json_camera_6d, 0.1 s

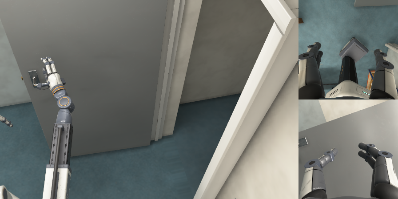R -486 -162 1606, -50 -76 41, 30 -60 -74, 51, tips 0 -34 146, 12 33 147, -12 33 147. L -745 126 1656, -6 59 81, 99 -6 11, 126, tips 0 75 145, 12 -74 147, -12 -74 147. Camera 2541, 6 -58 -81
{"right": {"position": [-0.486, -0.162, 1.606], "rotation": [-0.810, 0.250, -0.531, 0.302, -0.598, -0.742], "gripper": 0.051, "thumb": [0.000, -0.034, 0.146], "index": [0.012, 0.033, 0.147], "middle": [-0.012, 0.033, 0.147]}, "left": {"position": [-0.745, 0.126, 1.656], "rotation": [-0.112, -0.808, 0.578, 0.992, -0.057, 0.112], "gripper": 0.126, "thumb": [0.000, 0.075, 0.145], "index": [0.012, -0.074, 0.147], "middle": [-0.012, -0.074, 0.147]}}

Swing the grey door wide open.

{"done": true}
